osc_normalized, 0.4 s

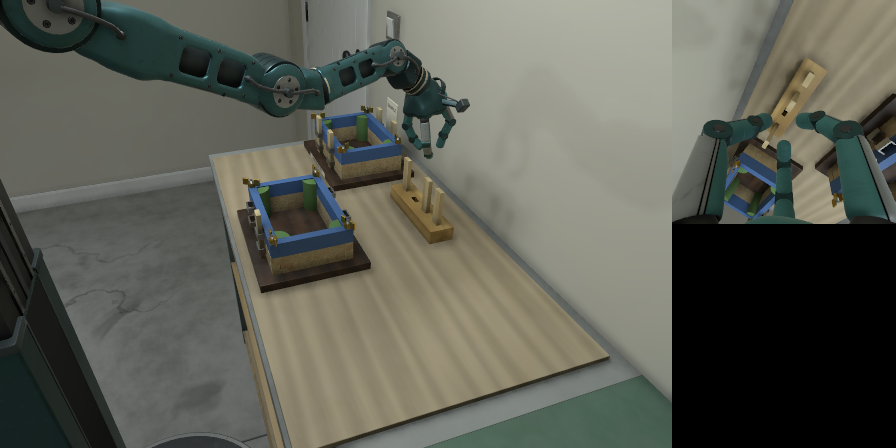R 727 206 222, 22 5 -97, -98 2 -22, 34, tips 0 -25 152, 22 13 152, -22 13 152. Base. Camera 202 -697 709, 26 79 -56, 95 -32 -2

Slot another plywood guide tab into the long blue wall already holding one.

[-0.001, 0.000, -0.230, 0.000, 0.000, 0.000, 0.55, 0.000, 0.000, 0.000, 0.000, 0.000, 0.000, 0.000, 0.000, 0.000, 0.000, 0.000, 0.000]
